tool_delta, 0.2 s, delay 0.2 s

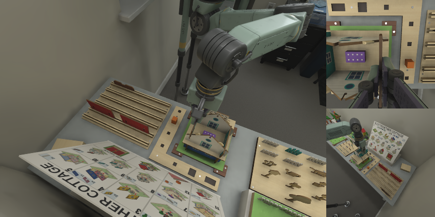R 108 444 260, -1 100 0, -90 0 44, 3. Base. Camera 621, 0 83 55, 100 1 0

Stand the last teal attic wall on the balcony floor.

R499501516500500500497 B500500500
